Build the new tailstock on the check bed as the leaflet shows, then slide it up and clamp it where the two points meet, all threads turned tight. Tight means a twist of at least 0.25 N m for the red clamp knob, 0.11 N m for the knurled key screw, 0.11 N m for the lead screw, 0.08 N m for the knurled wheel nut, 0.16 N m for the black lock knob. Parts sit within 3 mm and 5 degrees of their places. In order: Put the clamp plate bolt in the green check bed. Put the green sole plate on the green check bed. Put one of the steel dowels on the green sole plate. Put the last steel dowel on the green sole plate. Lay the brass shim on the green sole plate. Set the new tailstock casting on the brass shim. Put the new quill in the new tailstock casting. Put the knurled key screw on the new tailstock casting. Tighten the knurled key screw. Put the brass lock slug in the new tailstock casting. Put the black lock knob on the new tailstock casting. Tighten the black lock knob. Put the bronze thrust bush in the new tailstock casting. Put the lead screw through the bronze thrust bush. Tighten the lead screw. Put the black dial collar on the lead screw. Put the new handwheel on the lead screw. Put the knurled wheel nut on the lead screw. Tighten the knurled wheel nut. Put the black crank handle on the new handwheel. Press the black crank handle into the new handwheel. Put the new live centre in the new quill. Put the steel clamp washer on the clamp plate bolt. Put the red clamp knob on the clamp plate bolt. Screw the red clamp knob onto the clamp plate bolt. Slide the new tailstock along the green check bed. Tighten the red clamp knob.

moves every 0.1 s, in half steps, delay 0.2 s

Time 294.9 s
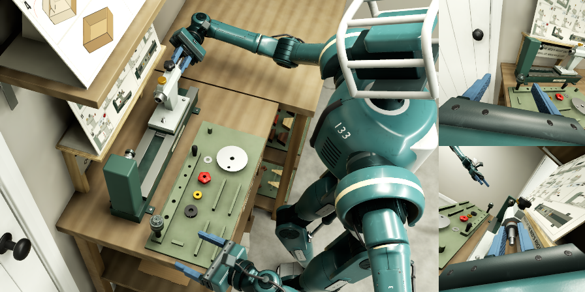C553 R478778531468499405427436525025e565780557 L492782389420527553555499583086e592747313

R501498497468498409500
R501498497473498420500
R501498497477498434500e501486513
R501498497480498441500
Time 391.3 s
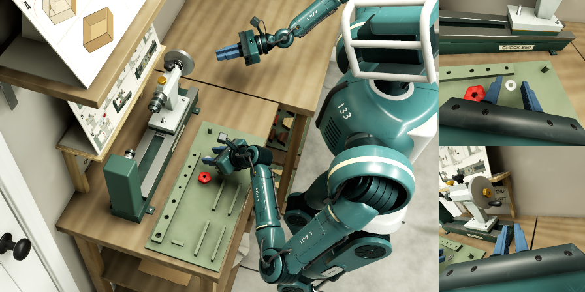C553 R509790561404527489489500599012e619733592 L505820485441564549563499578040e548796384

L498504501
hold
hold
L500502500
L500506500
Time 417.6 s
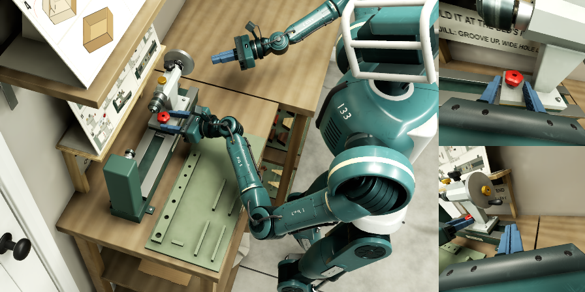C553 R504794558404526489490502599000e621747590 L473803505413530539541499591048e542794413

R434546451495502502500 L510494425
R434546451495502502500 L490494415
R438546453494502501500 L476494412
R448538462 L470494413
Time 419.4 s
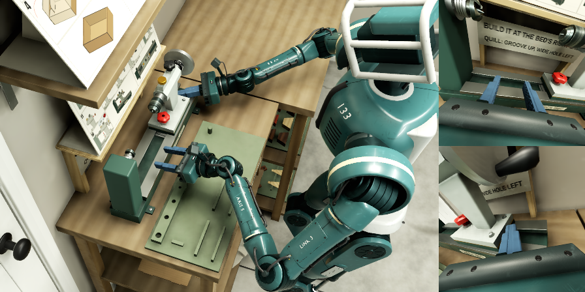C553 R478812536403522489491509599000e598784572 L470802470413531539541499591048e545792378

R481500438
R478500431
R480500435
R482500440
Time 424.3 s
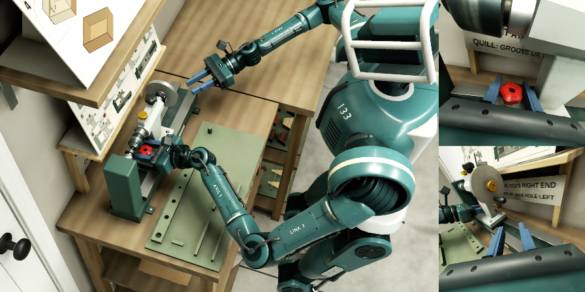C553 R488795529415526455453501589030e599759587 L451804479413531539541499591041e536789391

L511500480
L522500475
L526500480
L528500479
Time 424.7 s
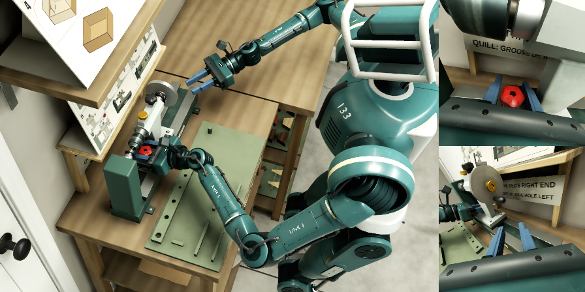C553 R488795529415526455454501589030e599759587 L451804478414530540542499591041e536788391

L525500482
L507500501e507508506
L489500520
L478500525
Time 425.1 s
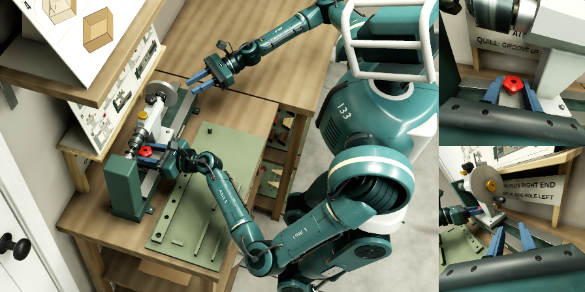C553 R488795529415526455453501589030e599759587 L457804475414530540542499591041e539789386

L472500521
L471500519
L477500517
L495500498
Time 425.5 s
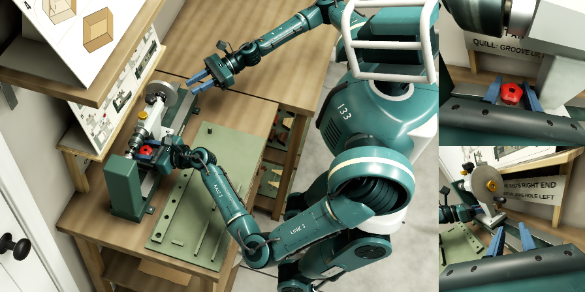C553 R488795529415526455453501588030e599759587 L451804479413531539541499591041e537789391

L511500480
L522500475
L525500478
L526500480
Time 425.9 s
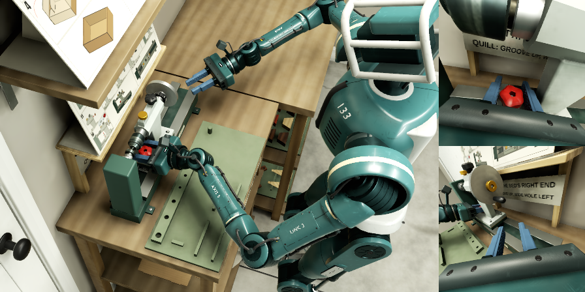C553 R488795529415526455454501589030e599759587 L451804478414530540542499591041e536788391

L525500482
L507500501
L489500520
L478500525
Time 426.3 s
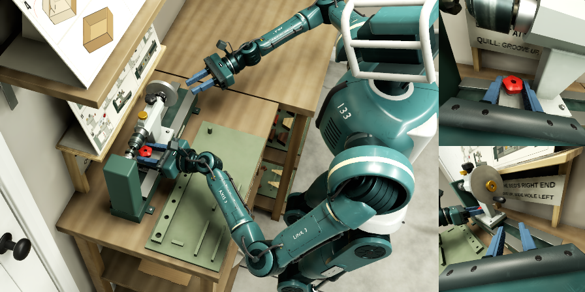C553 R488795529415526455453501589030e599759587 L457804475414530540542499591041e539790386

L474502520
L473502519
L476500515
L493500499
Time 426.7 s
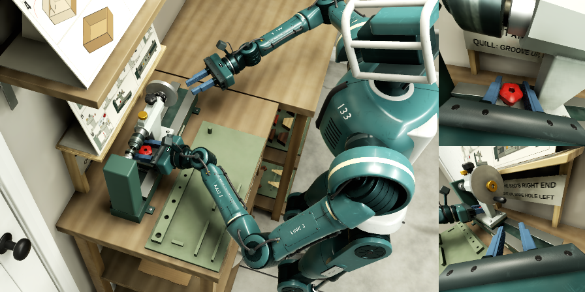C553 R488795529415526455453500588030e599759587 L451804478413530539541499591041e537789391

L511500480
L521502473
L526502480
L526502480
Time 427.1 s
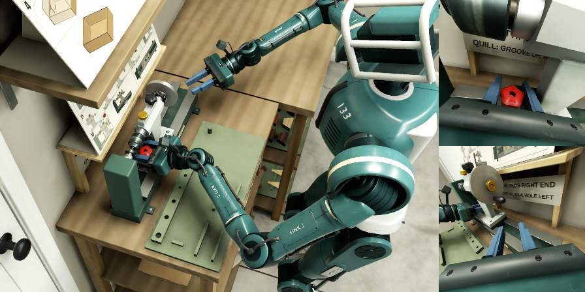C553 R488795529415526455454501589030e599759587 L451804478414530540542499591041e536788391

L525502482
L507500501
L489500520
L477500526
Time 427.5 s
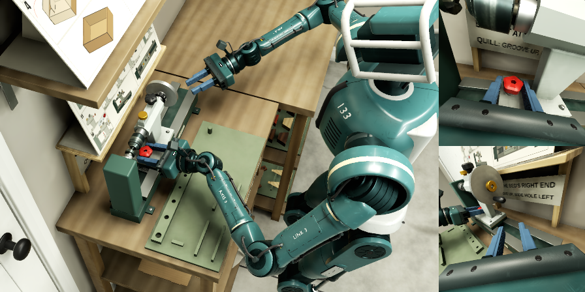C553 R488795529415526455453501589030e599759587 L457804475414530540542499591041e539790386

L474502520
L473502519
L477500517
L493500499
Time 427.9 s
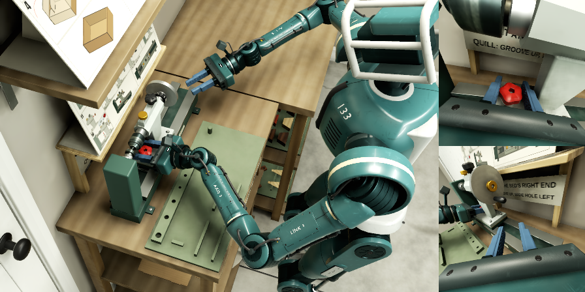C553 R488795529415526455453501588030e599759587 L451804478413530539541499591041e537789391

L511500480
L522500475
L526502480
L526502480
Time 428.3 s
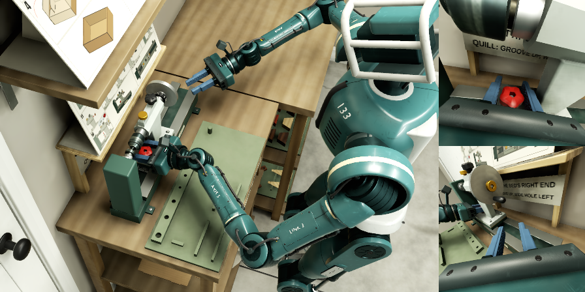C553 R488795529415526455454501589030e599759587 L451804478414530540542499591041e536788391

L526502480e520512480
L515500485
hold
hold
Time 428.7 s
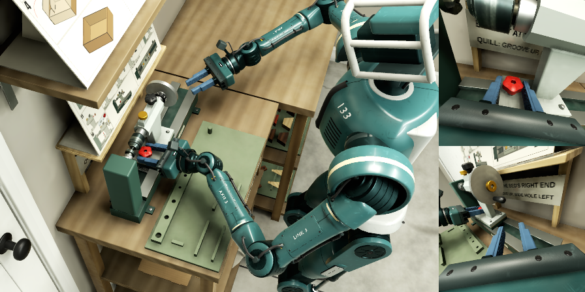C553 R488795529415526455453501589030e599759587 L457804475414530540542499591041e539790386

L491502509
L482502523
L474500525
L472498521
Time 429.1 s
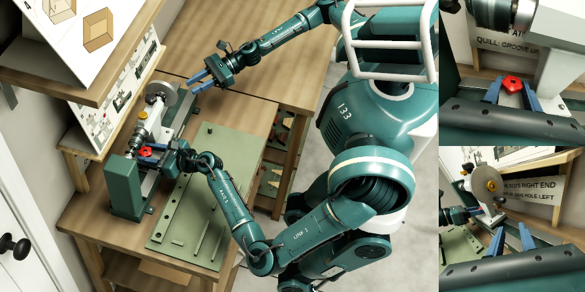C553 R488795529415526455453501589030e599759587 L456804476413530540541499591041e539790387

L474498520
L477498517
L493498499
L509498481
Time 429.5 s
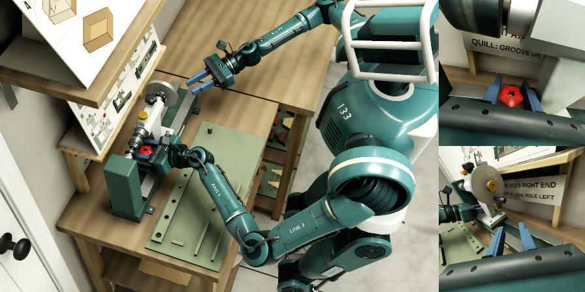C553 R488795529415526455453501588030e599759587 L450804479413531539541499591041e536789393

L522500475
L526500475
L529500476
L526502480
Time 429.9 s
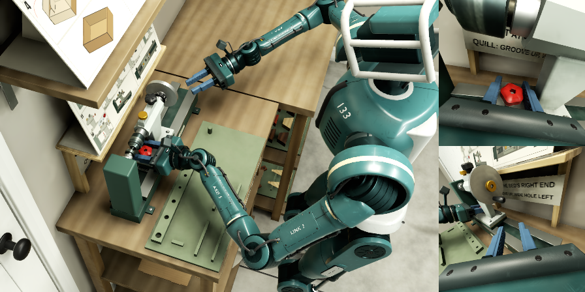C553 R488795529415526455454501589030e599759587 L453804477414530540542499591042e537789390

L512502497
L495502513
L479500521
L472500521
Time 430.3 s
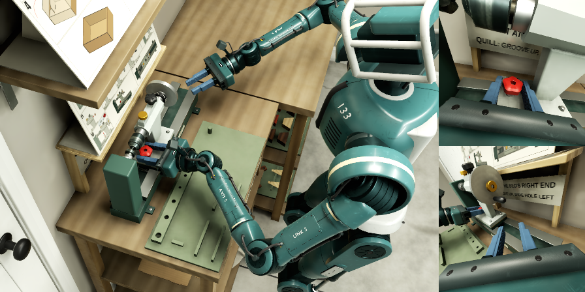C553 R488795529415526455453501588030e599759587 L456804476413530540541499591041e539790388

L471500519
L474500516
L490500498
L509498481
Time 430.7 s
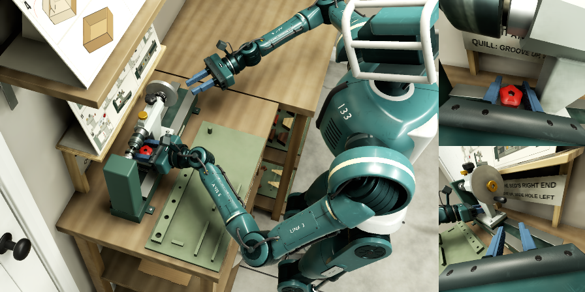C553 R488795529415526455453500588030e599759587 L450804479413531539541499591041e536789392

L521500473
L526500475
L531502475
L530502478
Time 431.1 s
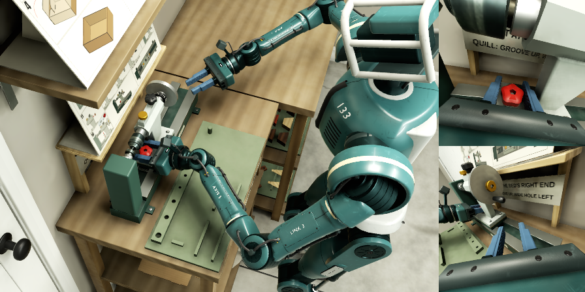C553 R488796529415526455454501589030e599759587 L452804478414530540542499591042e537788390

L510502498
L489502516
L477502521
L472502521
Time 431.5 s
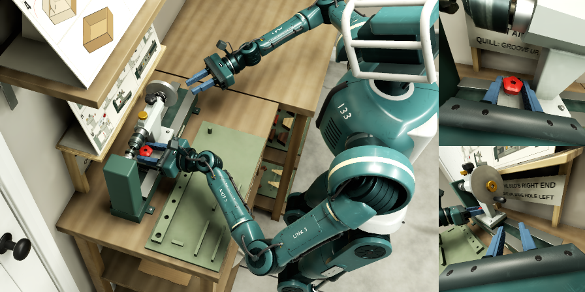C553 R488795529415526455453501588030e599759587 L456804476413530540541499591041e539790387

L471500519
L474498516
L493498499
L509500481
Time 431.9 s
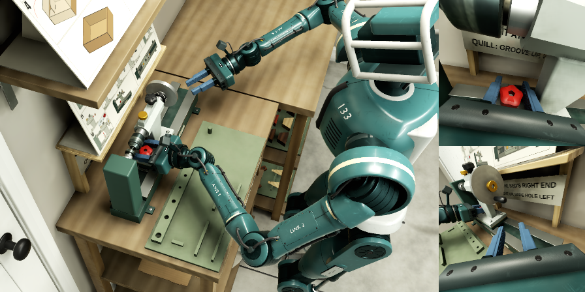C553 R488795529415526455453501588030e599759587 L450804479413531539541499591041e536788392

L521502473
L526500475
L532502475
L531502475
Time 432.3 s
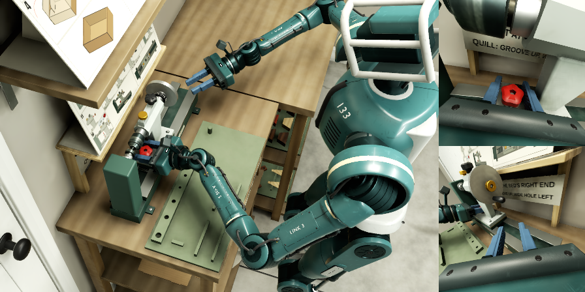C553 R487796529415526455454501589030e599759587 L452804478414530540542499591041e536788390

L520502480
hold
L502502486
hold
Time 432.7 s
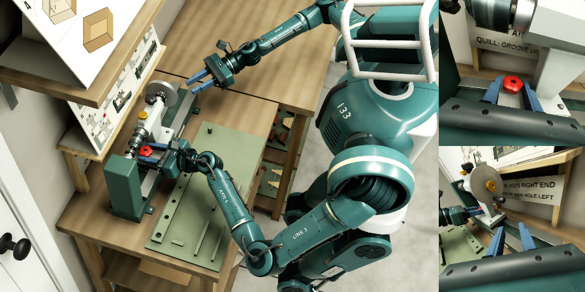C553 R488795529415526455453501589030e599759587 L457804475414530540542499591042e539790386

L499502487497494499505e508508503
L494502492500480500500e511518534
L488502499500464500500
L488502503500456500500
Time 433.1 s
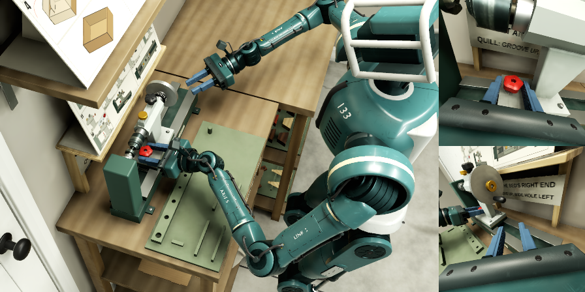C553 R488795529415526455453501588030e599759587 L457804475413531537539499592046e540790387

L489502500499458498500
L497500499499474498500
L500498500
hold
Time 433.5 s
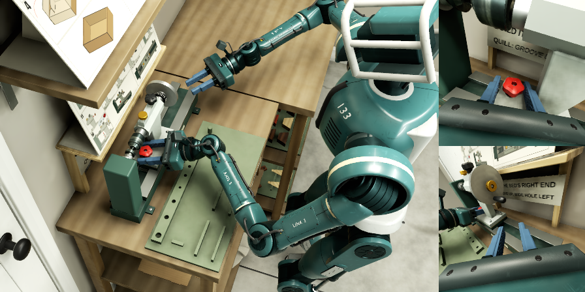C553 R488795529415526455453501589030e599759587 L455804475406531510510499599046e541794402

hold
L501500502501500502486
hold
hold
hold
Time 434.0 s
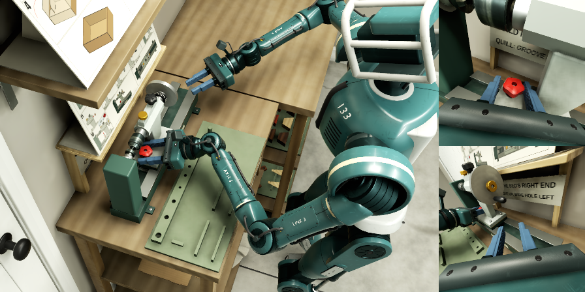C553 R488795529415526455453501589030e599759587 L455804475405531509509499600047e542794403

L499500498499502498500
L498500501499516498493
L499498503498530501500
L500498504498538501500
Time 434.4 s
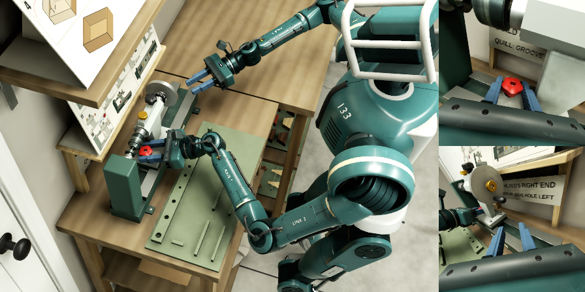C553 R488795529415526455453501589030e599759587 L455804475405531509510499600038e542794404

L502498504500540500500
L503498503500538500500
L503498503500538500500
L503498503501540502500
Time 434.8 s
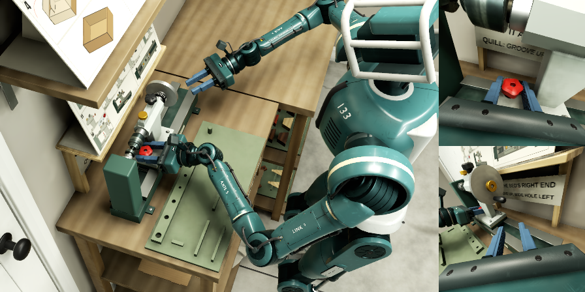C553 R488795529415526455453501589030e599759587 L455804476410531532533499594038e540792393

L503498503501542502500
L505498502500542500500
L506498504500540500500
L506498504498540501504
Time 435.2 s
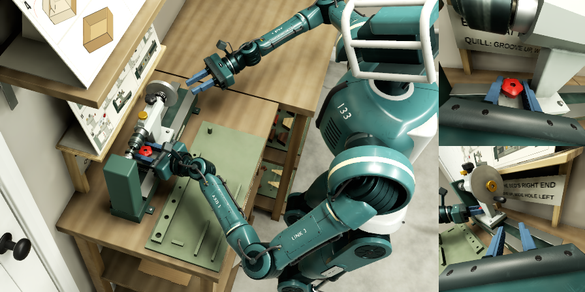C553 R488795529415526455453501589030e599759587 L455804477422531555557499582038e536785382

L506498504499542503500
L509496505501542502500
L508496503500538500500
L504496500500524500490
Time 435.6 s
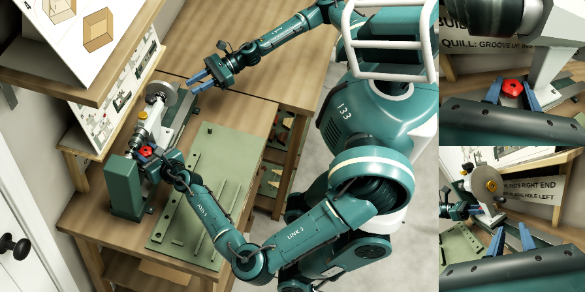C553 R488795529415526455453501589030e599759587 L456804478440530574577499563039e528773375

hold
hold
hold
hold
